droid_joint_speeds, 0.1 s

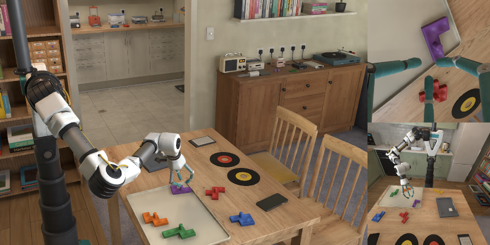R joints 26 53 -47 113 51 -65 20, 558 -228 850, 32 28 -91, 83 39 41, 28, tips 0 -21 199, 17 10 200, -17 10 200. Torso joints 457. Base. Camera -62 -1547 1802, 39 83 -41, 90 -43 0

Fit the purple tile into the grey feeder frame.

[0.22, -0.14, -0.03, -0.20, 0.32, -0.31, -0.05, 0.84, 0.000, 0.000, 0.000, 0.000, 0.000, 0.000, 0.000, 0.000, 0.000, 0.000, 0.000, 0.000, 0.00]
